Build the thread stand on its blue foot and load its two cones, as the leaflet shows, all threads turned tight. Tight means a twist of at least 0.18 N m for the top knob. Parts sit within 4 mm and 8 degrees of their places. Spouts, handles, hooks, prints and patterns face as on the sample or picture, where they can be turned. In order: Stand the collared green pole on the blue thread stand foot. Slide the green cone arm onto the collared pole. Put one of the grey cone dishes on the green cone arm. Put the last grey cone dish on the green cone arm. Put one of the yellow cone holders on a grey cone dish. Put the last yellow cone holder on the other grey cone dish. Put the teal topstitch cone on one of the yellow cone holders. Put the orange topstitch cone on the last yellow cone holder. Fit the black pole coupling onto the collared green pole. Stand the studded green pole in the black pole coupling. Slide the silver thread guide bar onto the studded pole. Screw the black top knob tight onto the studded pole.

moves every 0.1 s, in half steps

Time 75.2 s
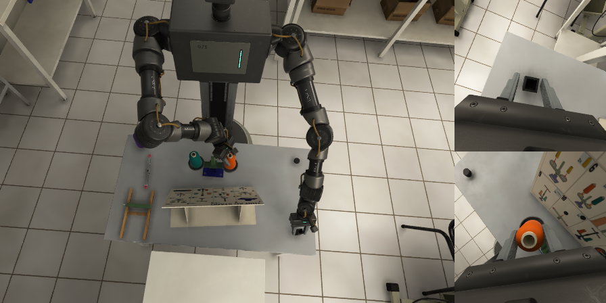C567 R521806370536591481451502413049e449710357 L604842290503588452400500493044e604739371

R500514502
R500508500
R500504500
hold
hold
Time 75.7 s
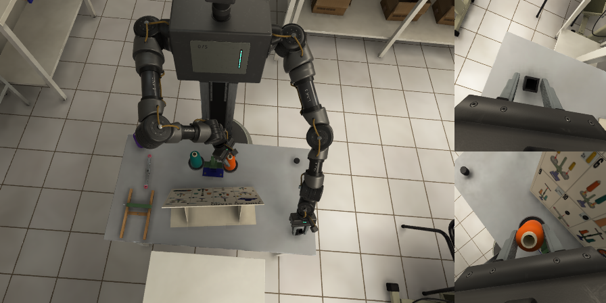C567 R521809370536591481451501413049e449712357 L604842290503588452400500493044e604739371

R500500500500500500526 L500500500500500500470
hold
hold
hold
hold
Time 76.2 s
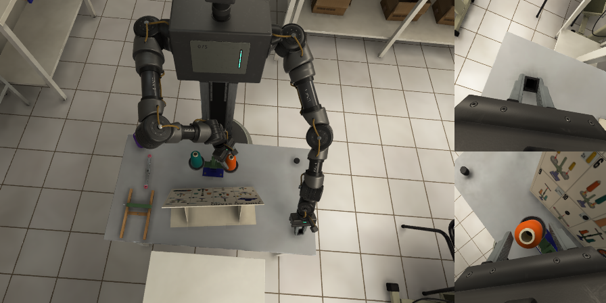C567 R521809370536591481451501413075e449712357 L604842290503588452400500493023e604740371

hold
R498496502 L498496500
R490478505 L498478502500504500500
R481456507 L495454508500510500500
R459436511500498502500e471438490 L488426521500520500500
